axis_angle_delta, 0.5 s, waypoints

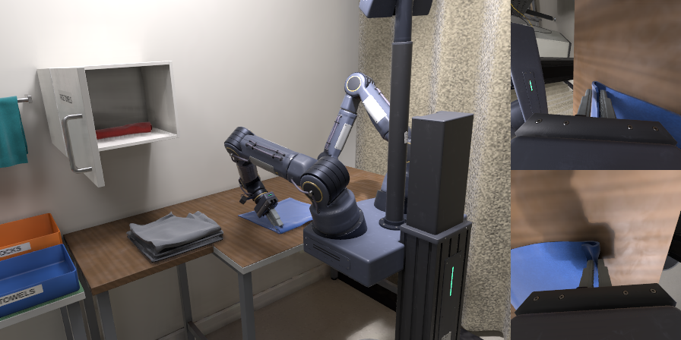R 398 -109 18, 9 1 -100, -99 -7 -9, 8. L 404 124 27, -75 -6 -66, 66 5 -75, 15. Base. Camera -726 942 665, 81 -52 -28, -55 -83 -6

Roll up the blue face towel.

right position: 0.0 0.0 -0.2; rotation: -0.30 0.70 -0.65 0.2; gripper: 0.7
left position: 1.6 0.0 1.0; rotation: 0.07 -1.00 0.00 7.1
base: 0.0 0.0 0.0
